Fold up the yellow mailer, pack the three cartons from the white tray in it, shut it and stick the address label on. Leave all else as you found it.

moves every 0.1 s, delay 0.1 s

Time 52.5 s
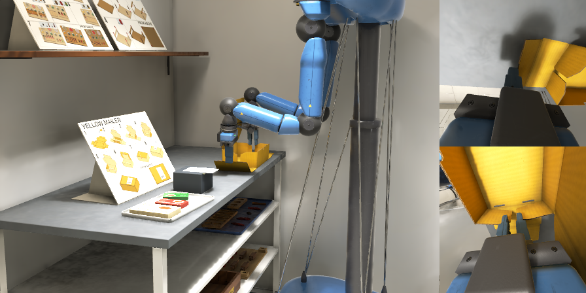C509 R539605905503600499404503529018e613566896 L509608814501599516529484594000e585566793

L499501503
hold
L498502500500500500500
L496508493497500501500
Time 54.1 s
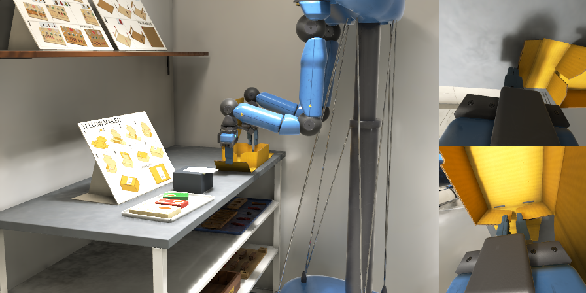C509 R538605905503600500404503529018e613566896 L509609815501599517530484594007e586566793

L499488515516498503540
L500493514517497503532
L500497515518496503525
L499502515518496503500
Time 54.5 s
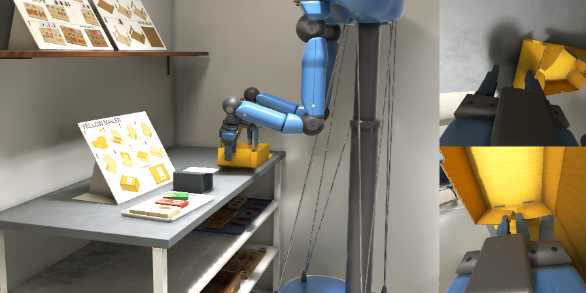C509 R539605905503600499404503529018e613566896 L510604823498592540528462588065e589566793

L499507515517495503500
L499510514516495502500
L500511514515495501500
L499511513514495501500
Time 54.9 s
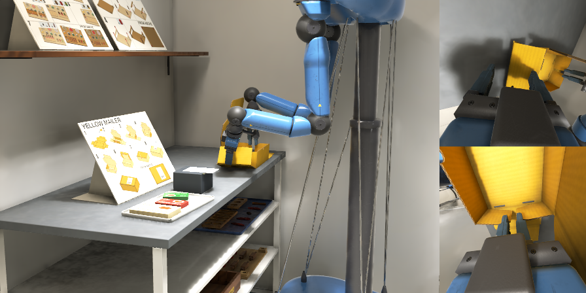C509 R539605905503600499404503529018e613566896 L510605828491580560525444579076e595566793

L500512512514496501495
L500508510513498499500
L500504508512499497500
L500503506511500496500
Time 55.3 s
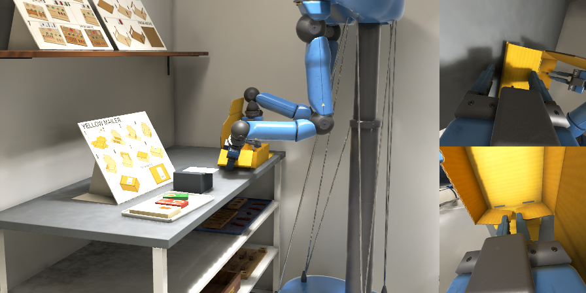C509 R539605905503600499404503529018e613566896 L511610834487562577520426564070e598565794

L501502506510500497488
L501497506
L501491508499500500496
L504483516493501501500
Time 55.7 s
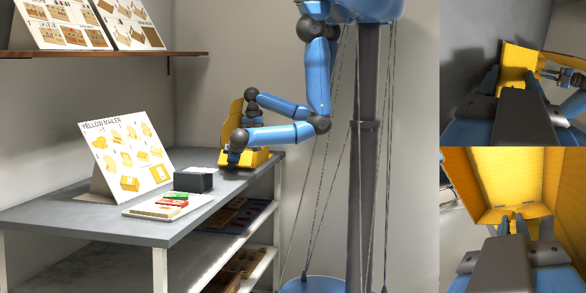C509 R539605905504600499404504529018e613566896 L511609835488552585517417553059e596566794

L507478524489501503500
L508483527486500504500
L507491525485500504500
L507497523485500504500
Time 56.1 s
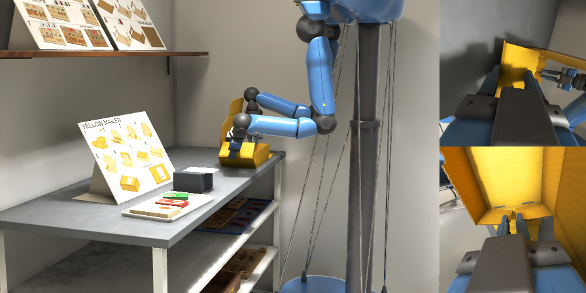C509 R538605905503600500404503529018e613566896 L513601842486564575521428566055e601565792

L506500522484500504500
L506503521484501504500
L505505519486501504500
L502506512491500502500
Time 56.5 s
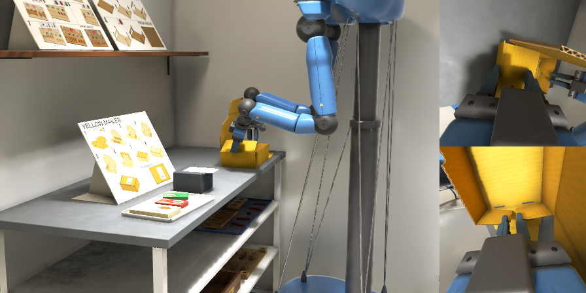C509 R538605905503600500404503529018e613566896 L516598850480579557526448581055e600565787

L500506506497500500503
hold
hold
hold
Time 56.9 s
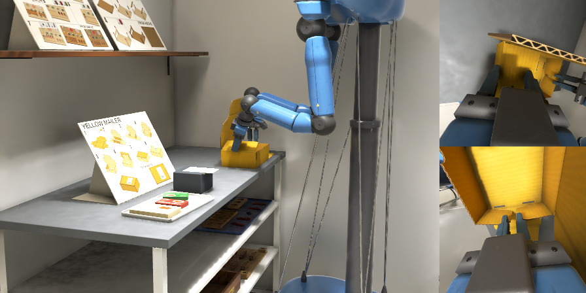C509 R539605905503600499404503529018e613566896 L517598853478583551527455585055e598565786

hold
L499506502
hold
hold
L497504502494501502507
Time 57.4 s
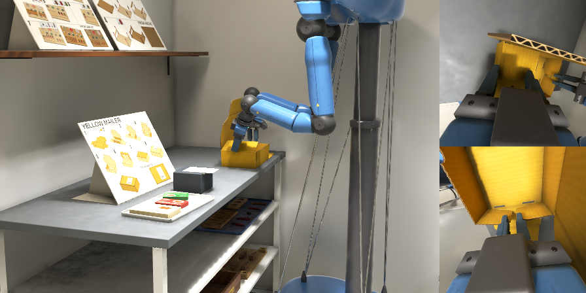C509 R539605905503600499404503529018e613566896 L517598853478583551527455585057e598565786

L496502503488502504514
L496501503486501504500
L496502502487500504500
L498503501491500504500
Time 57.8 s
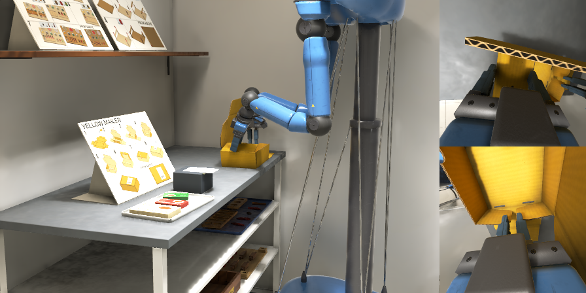C509 R539605905503600499404504529018e613566896 L516599853475590536530472591071e594566787

L499504500495500502500
hold
L499501500499500500500
hold
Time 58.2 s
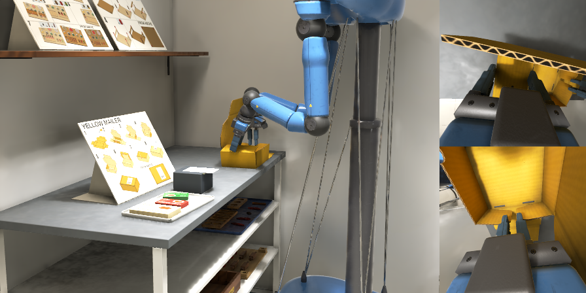C509 R539605905503600499404504529018e613566896 L516600853472591530531479593071e593566788

hold
L496502492504500498500
L494504483509500497517
L492505479512499496500
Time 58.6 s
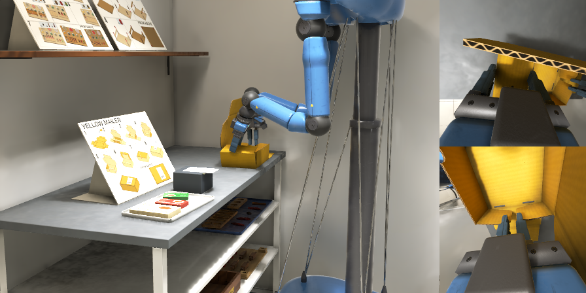C509 R539605905504600499404504529018e613566896 L515600851474590534530474592071e594566787

L492506479512500496500
L495506487510500497500
L498506496508500497500
L498503500505500498500
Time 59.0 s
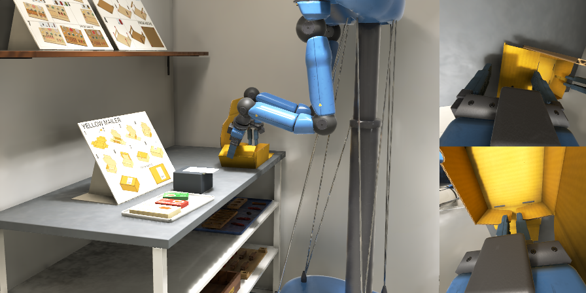C509 R539605905504600499404504529018e613566896 L513602843479584549528457586088e599565788

hold
hold
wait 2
L498502501
hold
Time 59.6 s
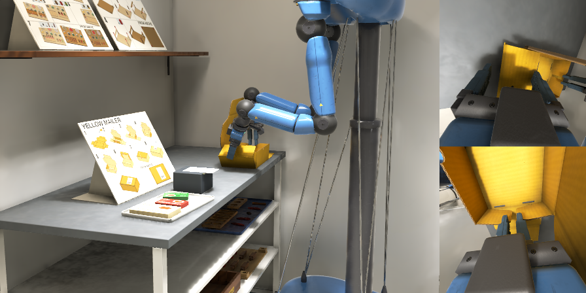C509 R539605905503600499404504529018e613566896 L513602843480583552528454584088e600565789

hold
L499501501
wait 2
L499503502505500498500
L499505502510500496500
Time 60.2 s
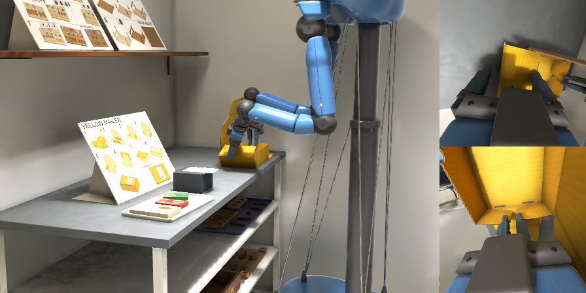C509 R539605905504600499404504529018e613566896 L513603843479583552528454584088e600565789

L499506502512500496500
L498505502512500497500
L498503502507500498500
L498501501502500499500
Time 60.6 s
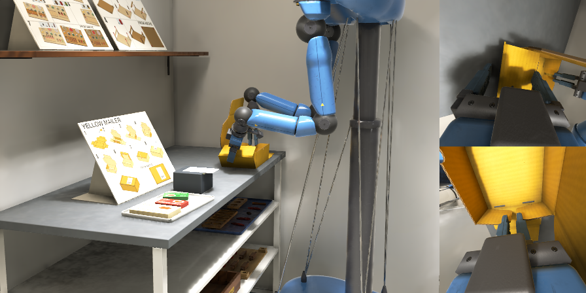C509 R539605905504600499404504529018e613566896 L513604844484574566525439575088e600565790

hold
L499501501500500500473
hold
hold
hold
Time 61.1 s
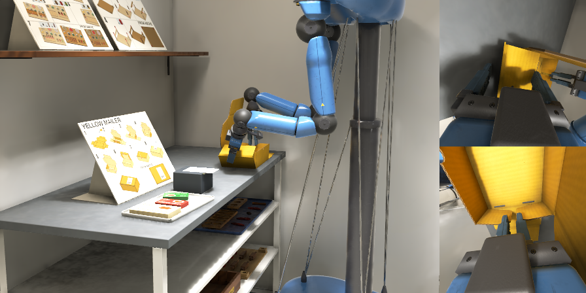C509 R539605905504600499404504529018e613566896 L513604844485572568525437573088e600565791

hold
hold
hold
hold
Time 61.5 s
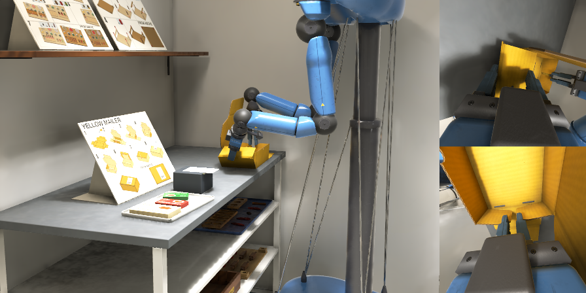C509 R539605905504600499404504529018e613566896 L513605844485572567525437573061e600565791

L499500501501500500500
L500496506506500498500
L502492511510500496500
L503492514504500498500
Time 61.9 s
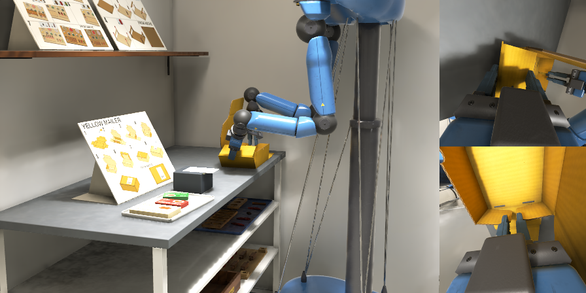C509 R539605905504600499404504529018e613566896 L513603846486568572523432569061e600565791

L504495516494500502500
L504498515489500504500
L503501512488500504500
L502502510488500503500
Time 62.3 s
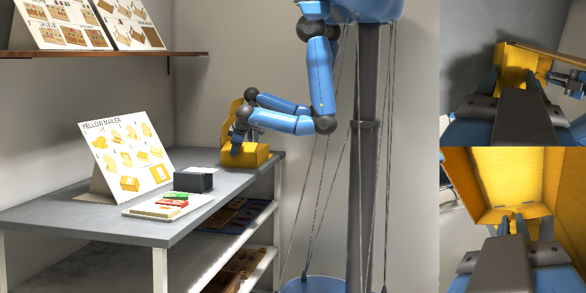C509 R539605905504600499404504529018e613566896 L515601852484574566525439575061e600565789

L501501509489500503500
L500500506494500502500
hold
hold
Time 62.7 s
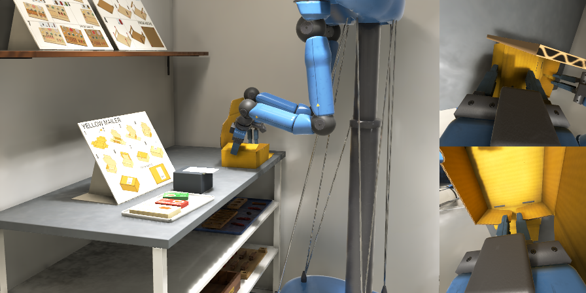C509 R539605905504600499404504529018e613566896 L516601855481581556527450582061e598565787

hold
R500510500500502502492 L499503502495500502500
R500512501501503504500 L499505504490500505493
L499505505488499506500
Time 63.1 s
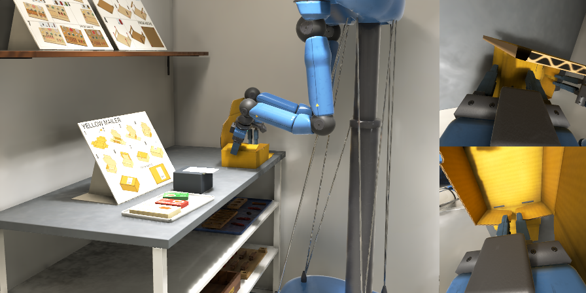C509 R538606905501600500405501531017e614566896 L516602855479583552528455584061e598565787

L499505504488499506488
R500510500 L498508503487499507500
L498511504486499509500
L498514504488499508500
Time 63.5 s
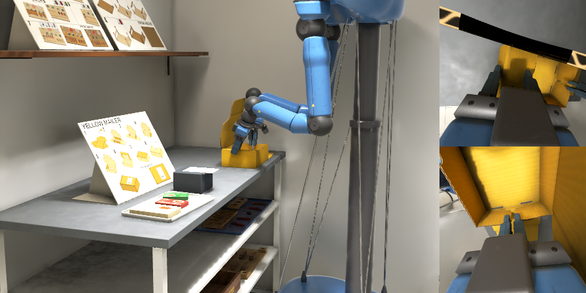C509 R538606905499600501405499531009e616566896 L516604855468588534531476592050e595565785

L497516503492500506500
L497512503497500503500
L498506502500500501500
hold
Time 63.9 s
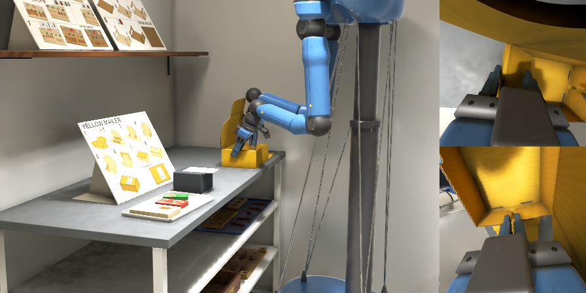C509 R538606905499600501405499532010e615566896 L516608856460588524531488594050e594565785

L499503502500500499497
L499503502500500499496
L499504502501500500490
L498508501500500502500
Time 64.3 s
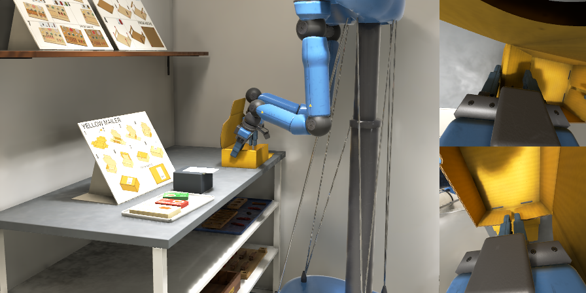C509 R538606905499600501405499532010e615566896 L516608856460588524531489594050e593565785

L497513499499500503500
L498515501500500503490
L498516500499500504500
L499518501496500504500
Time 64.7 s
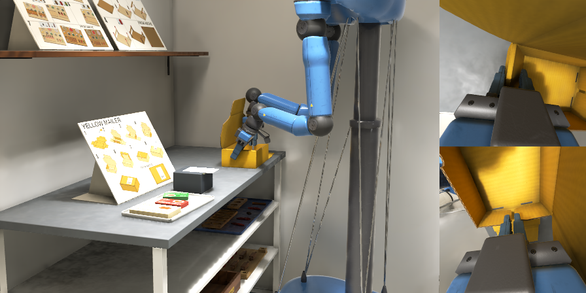C509 R538606905499600501405499532009e615566896 L515611854454586522532492595032e595565783

L499515501495500503500
R499501502500500500500 L499499502501500499500
hold
hold
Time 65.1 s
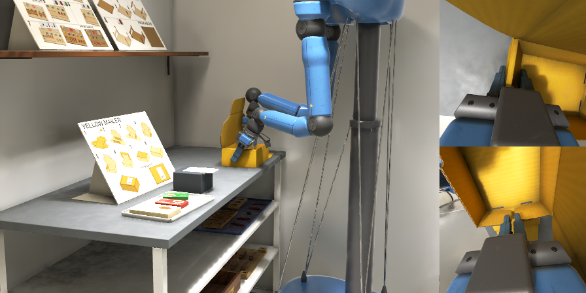C509 R538606905499600501405499532009e615566896 L515614854452585521532495595032e595565782

hold
hold
R503507499499500499500 L501507499497500502500
R505511498 L502512498495500503490
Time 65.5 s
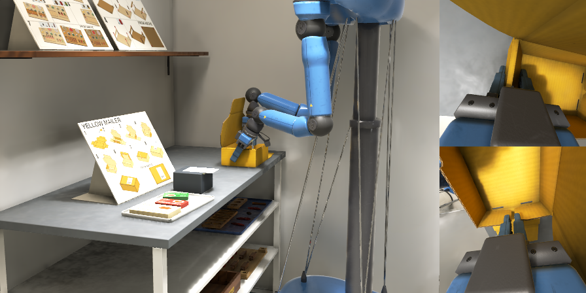C509 R538606905499600501405499532009e615566896 L515614855452585521532495595032e595565782

R505511499 L501509498497500502500
R505511499499500498500
L500503500
hold
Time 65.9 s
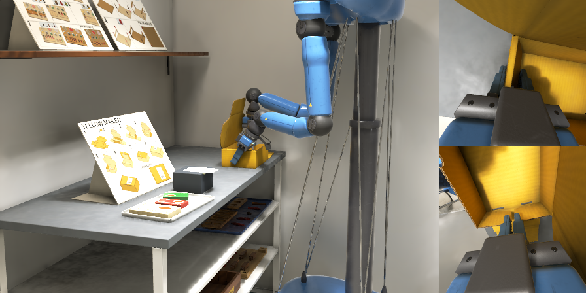C509 R538606905498600501405498531009e616566896 L515616854450585517532500595027e594565782

L501502502500500501497
hold
hold
L501502502500500501490
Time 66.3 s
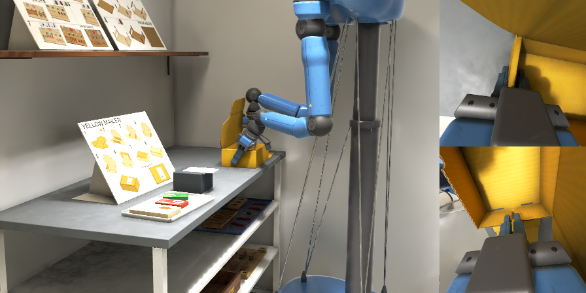C509 R538606905499600501405499531009e616566896 L515616853450585517531500595022e595565782

L500500500500500500490
L499498498500501501496
L498496496
L497496494500500501500
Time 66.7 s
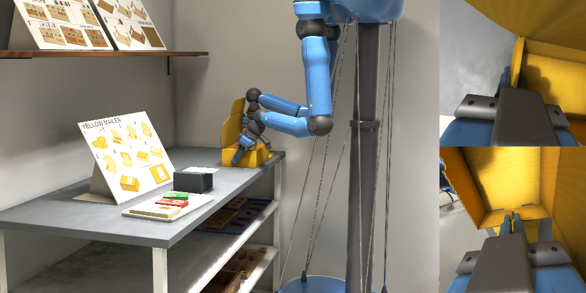C509 R538606905499600501405499532008e616566896 L515616853450585517532500595014e595565782

hold
hold
hold
hold
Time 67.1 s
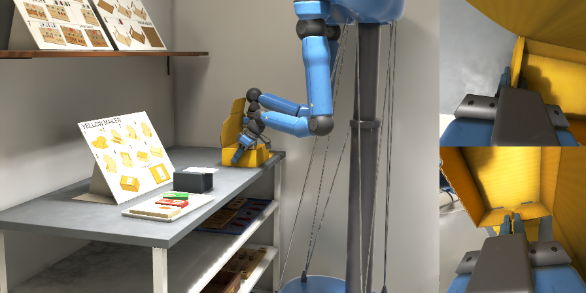C509 R539606905499600501405499532009e616566896 L515615852450585516532501595013e595565781

hold
hold
L498499498
hold
hold
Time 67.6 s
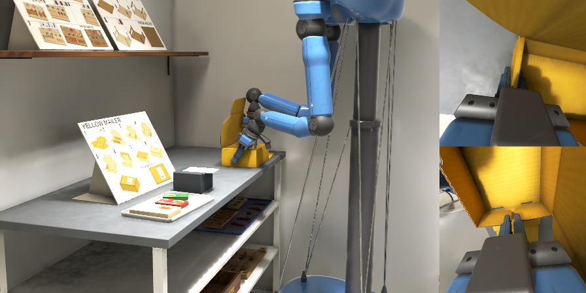C509 R539606905499600501405499532009e616566896 L514615852450585516532501595013e595565781

L498505498
L498510498
L498512498
L499516498
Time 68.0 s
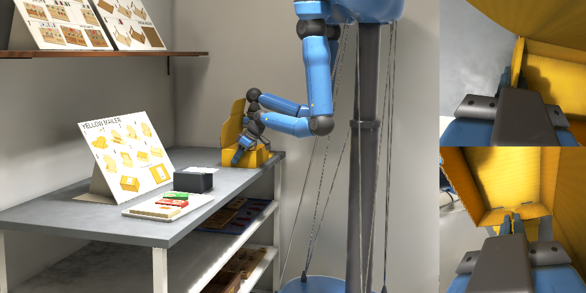C509 R539606905499600501405499532009e616566896 L514616851450585517532500595013e596565781

L499517498
hold
hold
hold
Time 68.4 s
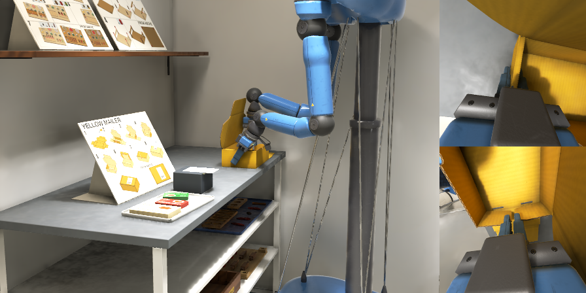C509 R539606905499600501405498532009e616566896 L514617851450585517532500595013e596565781

hold
L498518498
L498521498
hold
hold
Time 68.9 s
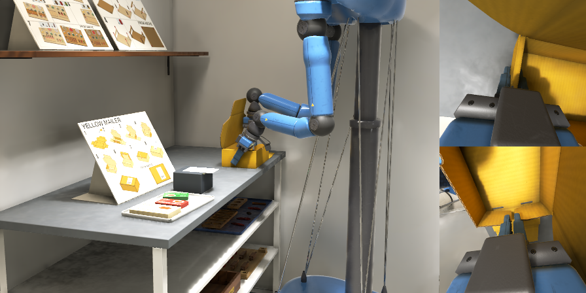C509 R539606905498600501405498531009e616566896 L514617851450585517532500595014e595565782

L498520498
hold
hold
L498515499
L498511499
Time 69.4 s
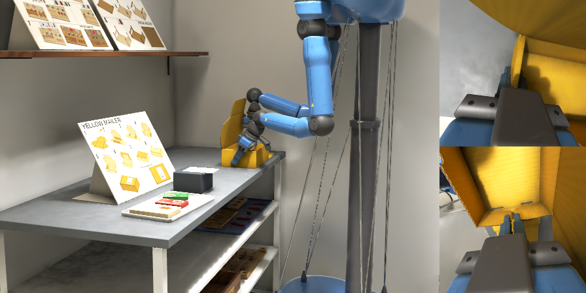C509 R539606905498600501405498531009e616566896 L515617851451585517532500595013e595565782

L498506499
L498502499500500502510
L498498499500500502506
L498494500
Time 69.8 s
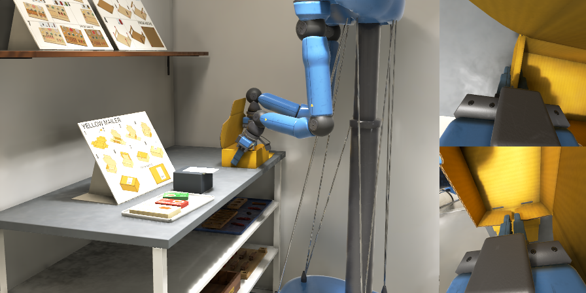C509 R539606905499600501405499532009e616566896 L515617851451586516532500595016e595565782

hold
L499498500500500501487
hold
L498499499
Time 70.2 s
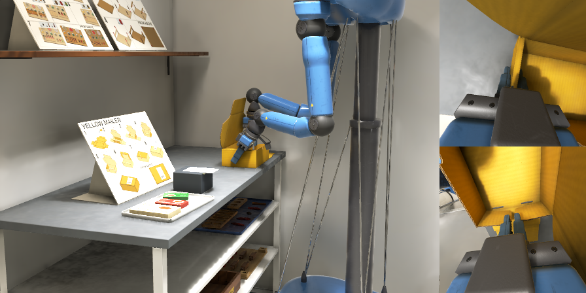C509 R539606905499600501405499532009e616566896 L514616851450585516532501595013e596565781

L498499499
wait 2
L498505498
L498510498
L499513499
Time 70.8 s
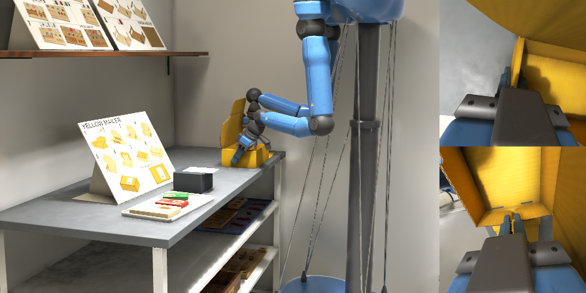C509 R539606905499600501405499532009e616566896 L514616851450585517532500595013e596565781

L499517498
L499518498
hold
hold
hold
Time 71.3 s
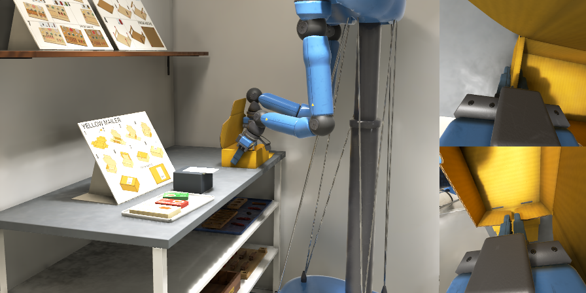C509 R539606905499600501405498531009e616566896 L514617851449585517532500595013e596565781

hold
L499519498
L499521498
L499522498
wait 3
